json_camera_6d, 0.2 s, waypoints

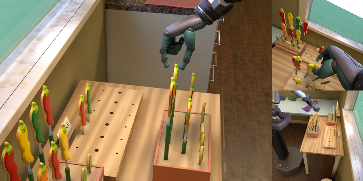R 101 -71 1007, -10 95 31, -98 -15 15, 13, tips 15 27 125, 15 67 126, 6 43 74, -9 40 66, -21 39 59. Base. Camera 863, 2 -83 -56
{"arm": {"position": [0.101, -0.071, 1.007], "rotation": [-0.184, 0.284, -0.941, -0.978, -0.151, 0.146], "gripper": 0.013, "thumb": [0.015, 0.027, 0.125], "index": [0.015, 0.067, 0.126], "middle": [0.006, 0.043, 0.074], "ring": [-0.009, 0.040, 0.066], "little": [-0.021, 0.039, 0.059]}, "base": [0.000, 0.000, 0.000]}

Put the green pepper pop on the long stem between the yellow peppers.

{"arm": {"position": [0.094, -0.121, 0.980], "rotation": [-0.188, 0.303, -0.934, -0.978, -0.146, 0.149], "gripper": 0.013, "thumb": [0.015, 0.027, 0.125], "index": [0.015, 0.067, 0.125], "middle": [0.006, 0.043, 0.074], "ring": [-0.009, 0.040, 0.066], "little": [-0.021, 0.039, 0.059]}, "base": [0.000, 0.000, 0.000]}
